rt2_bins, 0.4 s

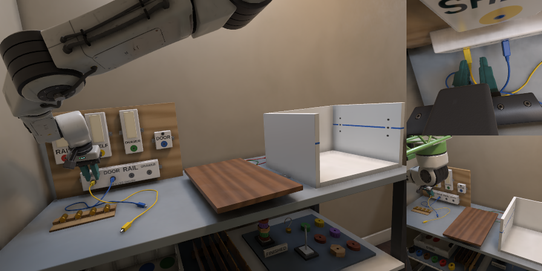R 820 375 90, 42 -5 -91, -13 -99 0, 20. Base. Camera -5 231 305, 92 -36 -14, -37 -92 -10

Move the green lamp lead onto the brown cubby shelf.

0 92 63 145 129 135 104 202 128 128 128
